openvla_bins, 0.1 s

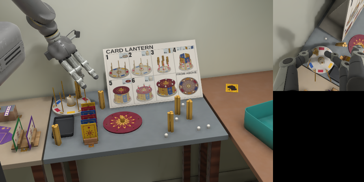R -248 -69 1382, 36 74 58, 60 29 -74, 38, tips 0 -32 176, 30 114 166, 0 29 178, -30 114 166. Camera 688, -6 -88 -46

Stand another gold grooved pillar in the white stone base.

142 128 117 127 127 131 65 128 128 128 128 128 128 128 128 128 128 129 127
